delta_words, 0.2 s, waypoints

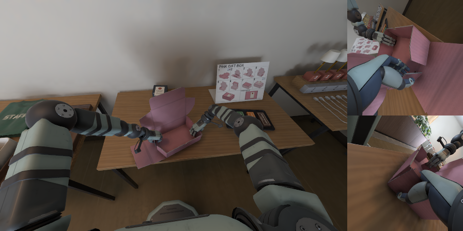R 150 697 428, -7 100 -4, -87 -8 -48, 12, tips 13 27 104, 17 52 105, 3 52 105, -10 53 102. L -109 662 360, -10 98 17, -96 -5 -27, 20, tips 13 -24 104, 18 -56 105, 3 -57 105, -10 -58 102. Base. Camera 1517, 0 76 65, 100 0 0

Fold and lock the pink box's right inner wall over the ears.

R down 2 near 1 tipaway 0 close 2t499502499i500499500m500500500r500500500 L left 2 down 19 away 3 tipaway 0 open 3t500503500i500499500m500500500r500500500 B500500500
